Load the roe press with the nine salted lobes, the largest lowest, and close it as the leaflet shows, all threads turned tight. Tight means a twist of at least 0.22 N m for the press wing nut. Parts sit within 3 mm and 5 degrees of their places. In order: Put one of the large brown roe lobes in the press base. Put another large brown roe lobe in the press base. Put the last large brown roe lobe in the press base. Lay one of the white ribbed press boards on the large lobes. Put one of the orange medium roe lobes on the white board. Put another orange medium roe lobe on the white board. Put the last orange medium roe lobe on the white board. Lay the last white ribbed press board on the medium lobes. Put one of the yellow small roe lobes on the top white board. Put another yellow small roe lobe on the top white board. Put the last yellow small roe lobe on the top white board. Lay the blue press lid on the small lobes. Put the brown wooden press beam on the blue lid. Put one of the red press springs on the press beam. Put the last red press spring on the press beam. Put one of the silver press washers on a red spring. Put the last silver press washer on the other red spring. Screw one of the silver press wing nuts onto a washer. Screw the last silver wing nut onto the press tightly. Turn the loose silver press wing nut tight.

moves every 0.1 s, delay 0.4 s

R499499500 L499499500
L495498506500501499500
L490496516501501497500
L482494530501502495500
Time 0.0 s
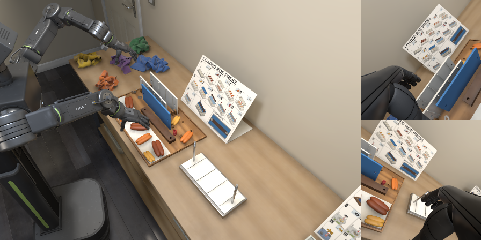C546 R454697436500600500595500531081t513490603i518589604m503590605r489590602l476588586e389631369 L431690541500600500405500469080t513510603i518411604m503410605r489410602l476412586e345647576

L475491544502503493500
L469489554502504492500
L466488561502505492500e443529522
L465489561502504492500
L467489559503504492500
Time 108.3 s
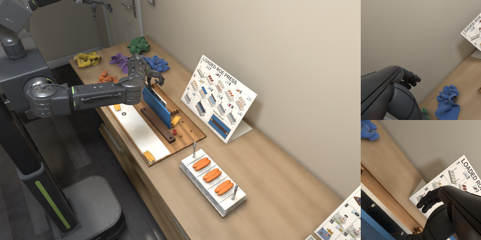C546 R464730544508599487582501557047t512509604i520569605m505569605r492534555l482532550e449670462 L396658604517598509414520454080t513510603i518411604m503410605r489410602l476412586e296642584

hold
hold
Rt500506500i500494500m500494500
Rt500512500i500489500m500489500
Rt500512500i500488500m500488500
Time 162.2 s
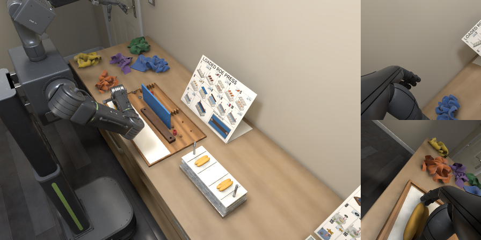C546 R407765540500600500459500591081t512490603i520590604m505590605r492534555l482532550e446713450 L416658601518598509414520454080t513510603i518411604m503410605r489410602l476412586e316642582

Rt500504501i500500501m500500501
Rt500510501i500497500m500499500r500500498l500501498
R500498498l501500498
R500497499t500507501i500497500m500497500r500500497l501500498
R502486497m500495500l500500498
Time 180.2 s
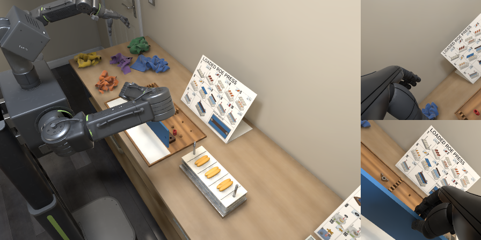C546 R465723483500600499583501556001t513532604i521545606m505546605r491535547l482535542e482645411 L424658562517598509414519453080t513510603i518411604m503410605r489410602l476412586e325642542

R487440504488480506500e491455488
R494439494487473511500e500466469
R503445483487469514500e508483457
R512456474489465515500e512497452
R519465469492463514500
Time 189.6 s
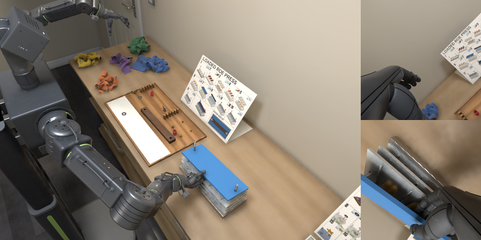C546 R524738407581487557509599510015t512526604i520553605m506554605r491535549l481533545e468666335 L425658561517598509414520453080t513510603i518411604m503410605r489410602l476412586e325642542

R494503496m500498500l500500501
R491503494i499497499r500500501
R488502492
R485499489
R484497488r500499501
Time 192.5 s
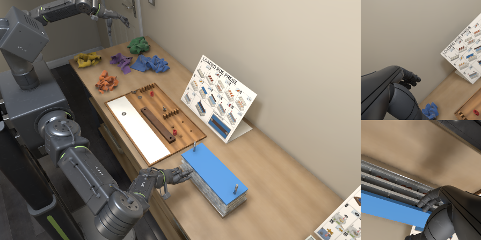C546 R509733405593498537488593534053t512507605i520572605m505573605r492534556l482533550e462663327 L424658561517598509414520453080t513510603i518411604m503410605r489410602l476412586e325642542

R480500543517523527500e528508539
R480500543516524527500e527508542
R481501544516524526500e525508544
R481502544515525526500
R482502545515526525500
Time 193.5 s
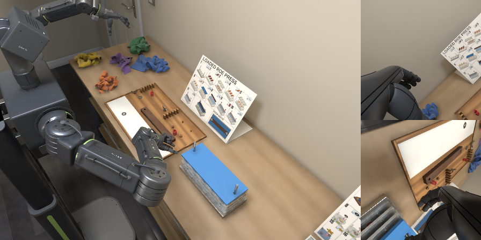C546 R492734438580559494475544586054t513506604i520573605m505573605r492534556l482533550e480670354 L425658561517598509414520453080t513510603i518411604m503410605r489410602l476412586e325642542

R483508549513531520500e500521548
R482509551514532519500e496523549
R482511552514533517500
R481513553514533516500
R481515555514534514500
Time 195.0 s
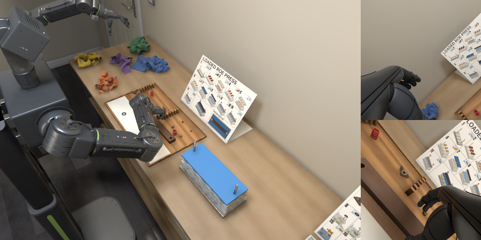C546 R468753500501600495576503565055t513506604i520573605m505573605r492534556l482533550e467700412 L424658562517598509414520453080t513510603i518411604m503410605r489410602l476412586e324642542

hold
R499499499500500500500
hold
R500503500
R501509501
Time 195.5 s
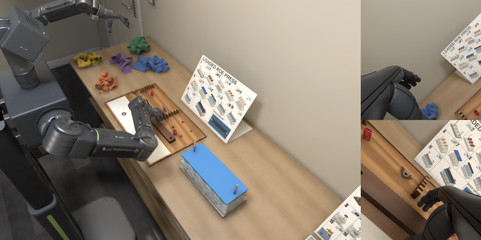C546 R467758503499600500581500559055t513506604i520573605m505573605r492534556l482533550e463703415 L424658561517598509414520454080t513510603i518411604m503410605r489410602l476412586e325642542

R501515502
R500517501
R500514500
R499509499
hold
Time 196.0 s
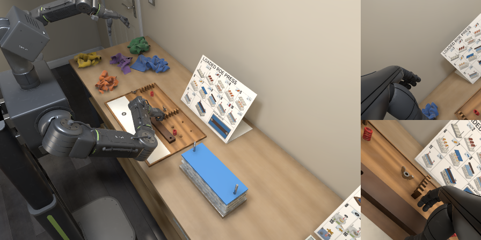C546 R467759504499600500581500559055t513506604i520573605m505573605r492534556l482533550e463703415 L424658561517598509414520453080t513510603i518411604m503410605r489410602l476412586e324642542

hold
hold
hold
Rt500507500i500493500m500494500
Rt500512500i500487500m500489500
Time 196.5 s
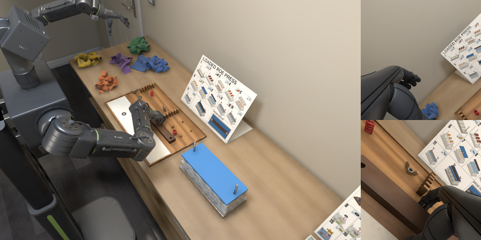C546 R467765504499600500581500559055t513506604i520573605m505573605r492534556l482533550e461705416 L424658562517598509414520453080t513510603i518411604m503410605r489410602l476412586e325642542

Rt500513500i500487500m500488500
Rt500507500i499500500m500491500
Rt501508499i499498500m500498499r500500499l500500499
Rt502524493i499490498m500491496r500500498l500500498
Rt504538484i498481495m500483492r500500497l501500498
Rl501500498
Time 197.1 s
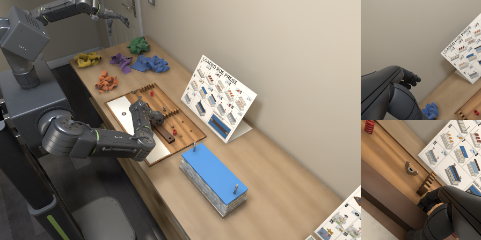C546 R467765504499600500581500559035t512515605i520563605m505563606r492534556l482533550e461705416 L424658562517598509414520453080t513510603i518411604m503410605r489410602l476412586e325642542

R500491499t504539482i498477493m499477491r500500498l501500498
R501479498r500500498
R509464493r500500498l500500498e516486494
R522454484r500500498e526480484
R537450473500499500500t505539482m499479492r500500498l500500498
R550451463t504538483i498479494r500501498
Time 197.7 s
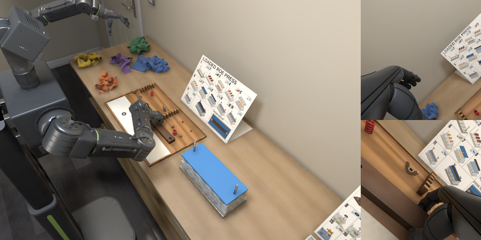C546 R467764504499600500581500559032t513519604i519563605m506563605r492534552l482533547e461705416 L424658562517598509414520453080t513510603i518411604m503410605r489410602l476412586e325642542

R557455455500498501500t504537483i498480494m499480492l500501498
R560459449t504536484m499481493r500501499
R559463445499498501500r500501499e526472445
R558464442t504535485i498480495m500481493l500501499e522471444
R557466439r500501499e517471443
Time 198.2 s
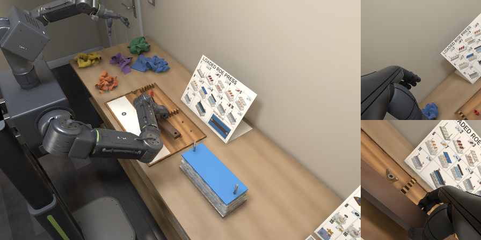C546 R476748498500600501581500559032t513518605i520562605m505562605r492534549l482533544e470698408 L424658562518598509414520453080t513510603i518411604m503410605r489410602l476412586e325642542

R555467437500499500500e511473442
R553469434e506473442
R550470432t503534486i498481495m500482494r499501499e502473443
R547472430
R544474428500501500500t503533487i499482495
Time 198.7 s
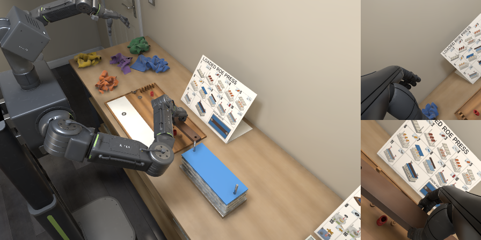C546 R499734477499600500579501561032t513518604i520562605m505562605r492535548l482535543e480688386 L424658561518598509414520453080t513510603i518411604m503410605r489410602l476412586e324642542

R541476426t503532487m499483494
R538478423500502499500t503532488
R534483422500502499500t503531488i498483495
R529489422500503499500
R522499432
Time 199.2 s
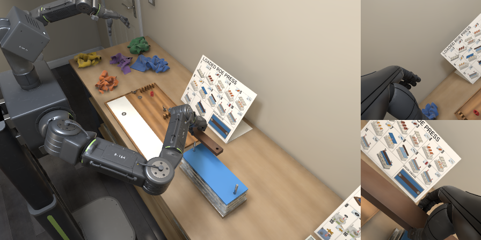C546 R520723451499600500579501562032t513518604i520562605m506563605r491536547l482535542e481678363 L424658561518598509414520454080t513510603i518411604m503410605r489410602l476412586e324642542

R514510449
R507515469t504533487
hold
hold
R499501498
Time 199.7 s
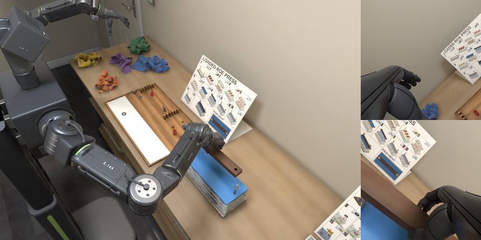C546 R533717421499600501581500559032t512518604i520562605m506562605r491536547l482535542e474670343 L425658561518598509414520454080t513510603i518411604m503410605r489410602l476412586e324642542

hold
hold
R498501502500502500500
R499503505500503500500t505534486i498482495m499482493
R499503505500503499500
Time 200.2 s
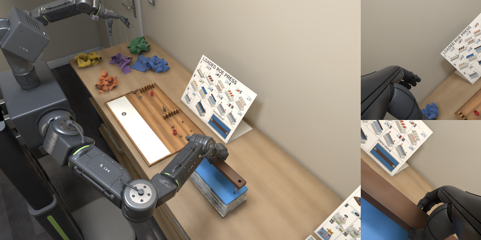C546 R535721413499600501581500559032t512518604i520562605m506562605r491536547l482535542e471669339 L425658561517598509414520453080t513510603i518411604m503410605r489410602l476412586e325642542

R499501503
hold
hold
hold
hold
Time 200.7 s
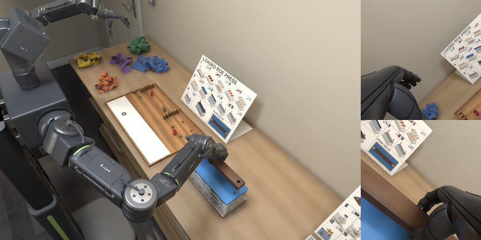C546 R535722414500600500582500557032t513518604i520562605m506562605r491536547l482535542e472670340 L425658561517598509414520453080t513510603i518411604m503410605r489410602l476412586e325642542

R499500499
R499503499
R499505499
R499506499
R499506500
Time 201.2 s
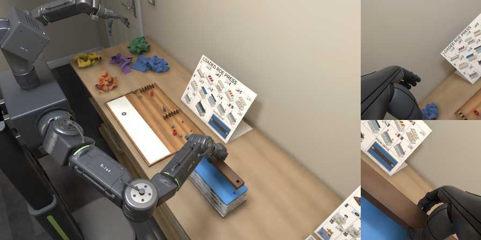C546 R535722414500600500583500556032t513518604i521562605m506562605r491536547l482535542e472670340 L425658561517598509414520453080t513510603i518411604m503410605r489410602l476412586e324642542

R499505500
hold
hold
hold
R498500499
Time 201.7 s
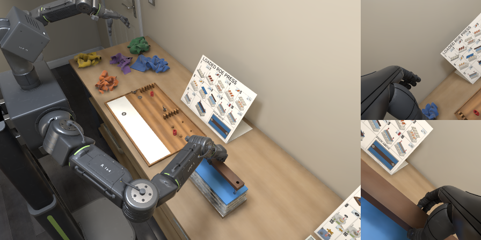C546 R535725414500600500583500556032t513518604i521562605m506562605r491536547l482535542e472670340 L425658561517598509414520454080t513510603i518411604m503410605r489410602l476412586e325642542

R498504499501500501500
R498509499e501501502
R499514499e502501503
R499517499
R499519499
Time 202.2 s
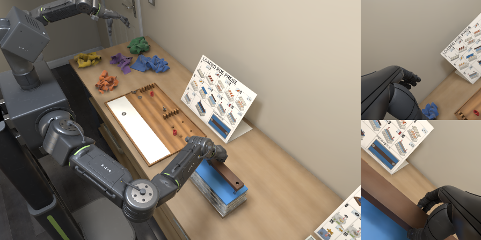C546 R535726414500600500583500556032t513518604i521562605m506562605r491536547l482535542e472671341 L425658561517598509414520453080t513510603i518411604m503410605r489410602l476412586e324642542

R499520499
R499520500
R499519500
R498516500
R498512499m498483494
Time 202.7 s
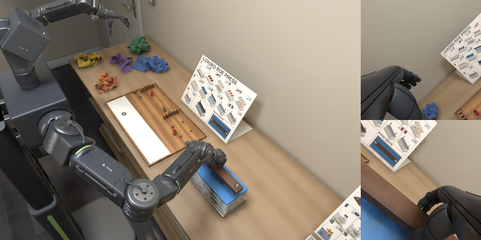C546 R535732414499600501582500557032t513518604i521562605m506562605r491536547l482535542e472672341 L425658561517598509414520453080t513510603i518411604m503410605r489410602l476412586e324642542

hold
R499502499
hold
hold
hold
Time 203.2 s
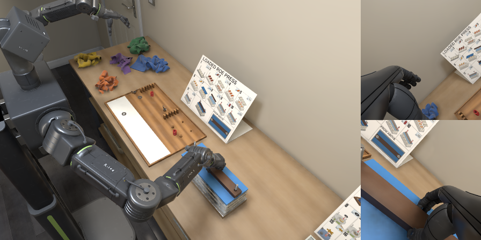C546 R535739414499600501582500557032t513518604i521562605m505562605r491536547l482535542e472674343 L425658561517598509414520453080t513510603i518411604m503410605r489410602l476412586e324642542

Rt502519495i499491498m500491497
Rt501500500i500499500m500499500
Rt500499500i500501500m500501500
Rt500499500i500501500m500501500
Rt500499500i500502500m500502500
Rt500498500i500503500m500502500
Rt500491500i500507500m500507500r500499503l500499503
Rt500494500i500505500m500506500
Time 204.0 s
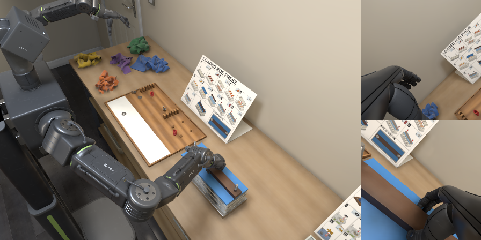C546 R535739414499600501583500557036t513515605i521564605m505564605r491536547l482535542e472675343 L425658561517598509414520453080t513510603i518411604m503410605r489410602l476412586e325642542

Rt500497500i499502500m500502500r500498506l501498505
Ri499499500r500500503l500500503
Rt500501500m500498500r500500503l500500503
R499498500i500499500
Rr500500502
R499497500l501500501
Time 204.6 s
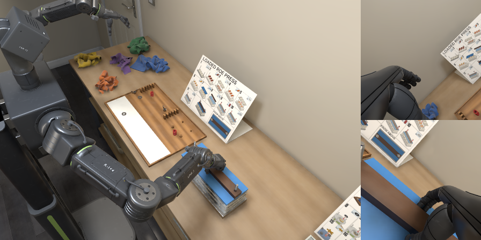C546 R535739414499600501583500556049t513509605i520570605m505570605r491534552l482533547e472675343 L425658561517598509414520453080t513510603i518411604m503410605r489410602l476412586e325642542

R499493499
R499487499r500499501
R500482502
R501479506l500499501
R501479513500500501500
R501483519
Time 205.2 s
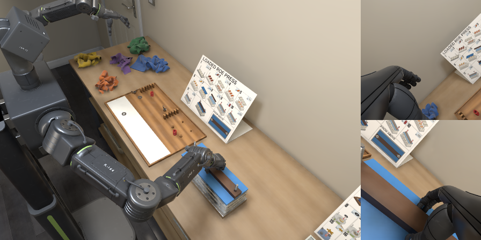C546 R535739415499600501583500556047t513509605i520569605m505569605r491535554l482533549e472674343 L425658561517598509414520453080t513510603i518411604m503410605r489410602l476412586e325642542

R500487527500500502500
R499492534500501502500
R495496545500502503500
R490500557500504503500
R482504566500505503500
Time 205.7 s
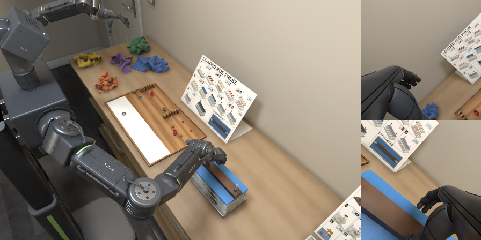C546 R536732418499600501583500556047t513509605i520569605m505569605r491534555l482532550e474673344 L424658561517598509414520453080t513510603i518411604m503410605r489410602l476412586e325642542

R475508572500507502500e514517555
R468513573500508501500e510518557
R462516571500508500500e506519558
R457518568500509499500e501521558
R452521564499509498500e496522558
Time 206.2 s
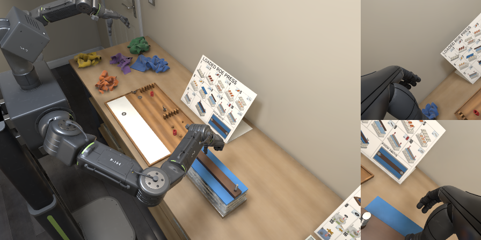C546 R533730436494600501584504554047t513509605i520569605m505569605r491534555l482532550e479678357 L425658561517598509414520453080t513510603i518411604m503410605r489410602l476412586e325642542

R447523560499509498500
R444526556499508497500
R443529551500507497500
R443533545500507496500
R450534536500505496500e478523542
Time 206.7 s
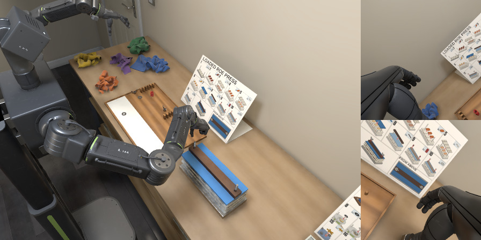C546 R519737464494600501590505543047t513509605i520569605m505569605r491534555l482532550e481685379 L424658561517598509414520453080t513510603i518411604m503410605r489410602l476412586e324642542

R463534524500504497500e481518532
R477527513
R489517505
hold
hold
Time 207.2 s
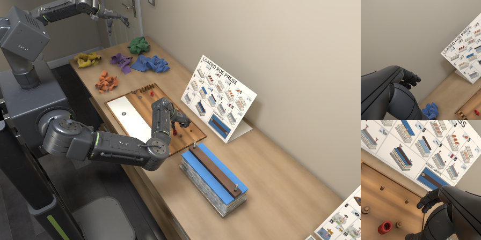C546 R497749485498600500594502534047t513509605i520569605m505569605r491534555l482532550e474696400 L424658562517598509414520453080t513510603i518411604m503410605r489410602l476412586e324642542

hold
hold
Rt500503500i500497500m500497500
Rt500505500i500495500m500495500
Rt500505500
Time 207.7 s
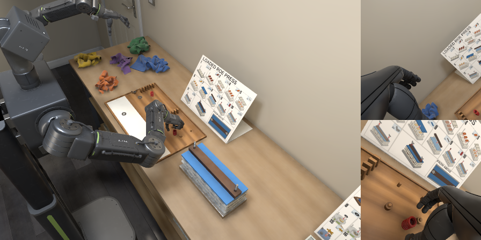C546 R492756488500600500595500532047t513509605i520569605m505569605r491534555l482532550e471699405 L424658561517598509414520454080t513510603i518411604m503410605r489410602l476412586e324642542

Rt500510499i500495500m500495499l501500499
R500501498t500501500i500499500m500499500l501500500
R500507497t500499500
R501513495
R501518496
R501518497
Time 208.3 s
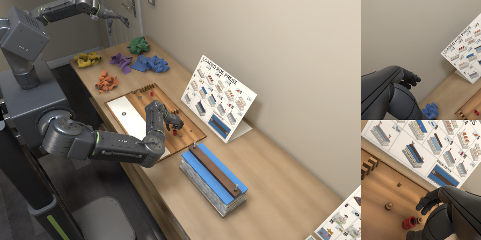C546 R492756488500600500595500532035t513516604i520563605m505563605r491534555l482532550e471699405 L424658561517598509414520453080t513510603i518411604m503410605r489410602l476412586e324642542

R500513498
hold
hold
hold
hold
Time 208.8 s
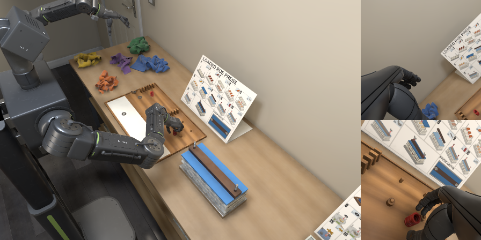C546 R492761488500600500595500532036t513515604i520563605m505563605r491534555l482532550e470701405 L424658561517598509414520453080t513510603i518411604m503410605r489410602l476412586e324642542

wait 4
R501499498t500505500i500495500m500495500
hold
Rt500505500i500495500m500495500
R500499499t500504500i500494500m500495500
Rt500504500i500495500m500495500
R499499499t500504500i500494500m500495500
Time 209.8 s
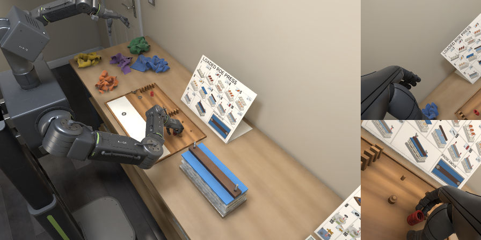C546 R492763487500600500595500532034t513516604i520562605m505562605r491534555l482532550e469702405 L424658561517598509414520453080t513510603i518411604m503410605r489410602l476412586e324642542

Rt500504500i500494500m500494500
Rt500504500i500494500m500494500
Rt500502499i500498499m500499499
Rt501507498i499497498m500499498r500500499l500501499
Rt502512497i499495498m500498498r500500497l500500498
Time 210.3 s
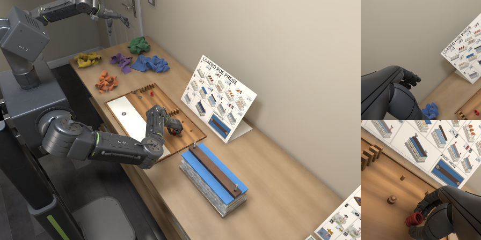C546 R492763487500600500595500532018t513523605i520554606m505554606r491534555l482532550e469701405 L424658561517598509414520453080t513510603i518411604m503410605r489410602l476412586e324642542

Rt502511497i499494498
Rt502510497i498491497m500496499l501500498
R500497499t502510497i498490497r500500498l501501498
R500491499r500500498
R500480498r500500498l500500498
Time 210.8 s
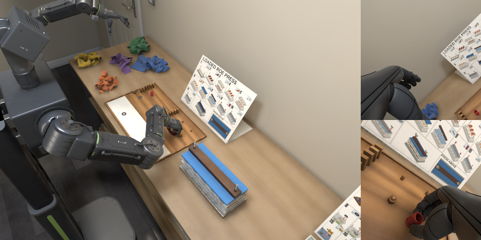C546 R492763487500600500595500532012t512526604i520552606m505549604r491534554l482533549e469702405 L424658561517598509414520453080t513510603i518411604m503410605r489410602l476412586e324642542

R506469492
R517460482r500500498l500500498
R530457470501501501500e522478469
R540458458501502501500e523475459
R546462449501503502500r500501498l500501499e521475453
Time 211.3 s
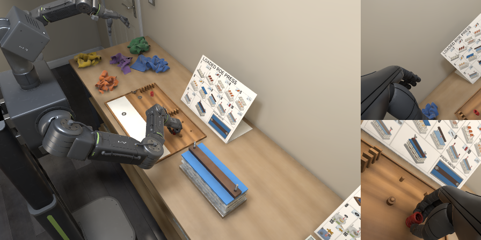C546 R492761487500600500595500532011t512526604i520552606m505547604r491534551l482533546e470701404 L424658562517598509414520453080t513510603i518411604m503410605r489410602l476412586e324642542

R548465444501504502500e517476450
R548468441501504501500e512477449
R547470440501505501500e508477450
R546472438501505501500e505477451
R545473436501505501500
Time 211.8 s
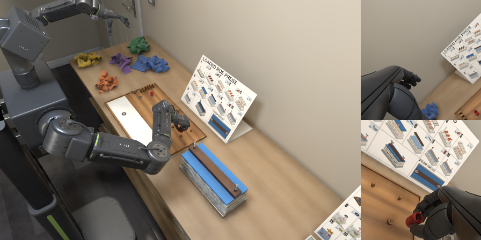C546 R504745476499600501595501531011t512526604i520552606m505547604r492534549l482534544e477693392 L424658561518598509414520454080t513510603i518411604m503410605r489410602l476412586e324642542

R544473435500505501500
R542474434500506500500
R540475433500506500500
R538476432500507500500
R536476430499507500500
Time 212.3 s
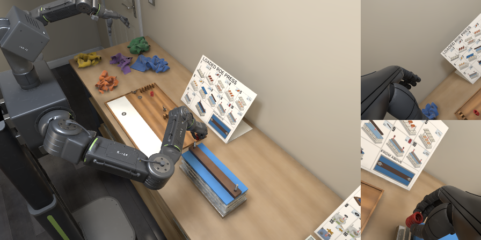C546 R522734453497600503597502525011t512526604i520552606m505547604r492534548l482534543e481684371 L424658561518598509414520453080t513510603i518411604m503410605r489410602l476412586e324642542

R535477430499506499500e491479467
R533479428498506499500t503511497r500501499l500501499e490479469
R531480427498506499500
R527484427498506499500
R524488428498505498500
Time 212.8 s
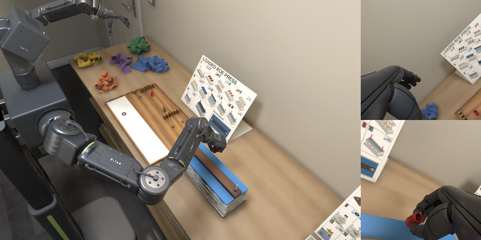C546 R539724427497600504599502517011t512526604i520552606m505547604r492534548l482534543e478676355 L424658561518598509414520454080t513510603i518411604m503410605r489410602l476412586e324642542

R518497439498504498500
R512508455
R506513474
R502510488
R500505496
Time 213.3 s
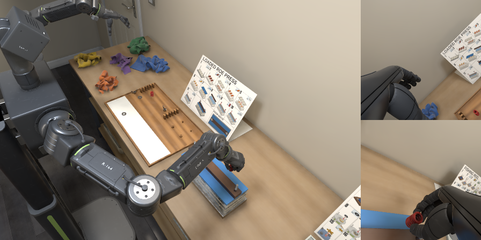C546 R551717398498600502600502509011t513526604i520552606m505547604r492535547l481535543e474669342 L425658561517598509414520454080t513510603i518411604m503410605r489410602l476412586e324642542

hold
hold
hold
hold
hold
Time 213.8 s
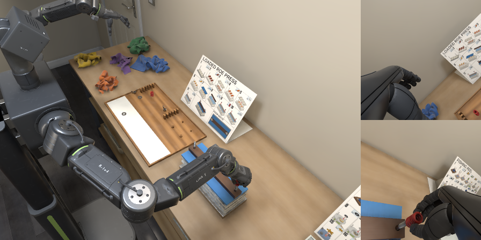C546 R555720386499600500600501507011t513526604i520552606m505547604r492535547l481535543e471668339 L425658561517598509414520453080t513510603i518411604m503410605r489410602l476412586e325642542

R498499501
hold
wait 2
Rt504510497r500501500
hold
hold
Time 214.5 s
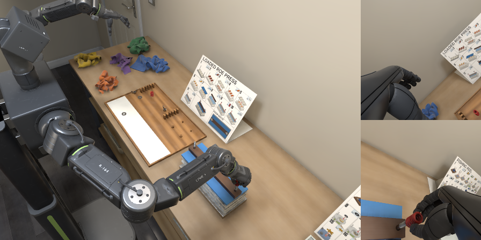C546 R555720387500600500600500507011t513526604i520552606m505547604r492535547l481535543e471668339 L425658561517598509414520453080t513510603i518411604m503410605r489410602l476412586e324642542

R500501500502500500500
R500502499503500500500
R501505499504500501500
R500507499
R500511499502500500500t501511497
R499515500
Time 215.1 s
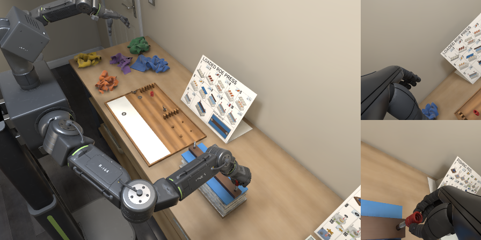C546 R555720387500600500600500507011t514526604i520552606m505547604r492536547l481535543e471668339 L425658561517598509414520453080t513510603i518411604m503410605r489410602l476412586e324642542

R499518500
R499520500
R499521499t502509497m500499499
R498520499t502507499i498492498m500500499
R498514500
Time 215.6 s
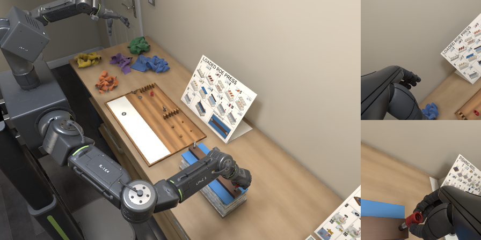C546 R555724387499600504600501507011t514526604i520552606m505547604r492536547l481535543e471669339 L425658561517598509414520453080t513510603i518411604m503410605r489410602l476412586e324642542

Rt502507498
Rt502508498i499493498m500500501
R499500499
hold
hold
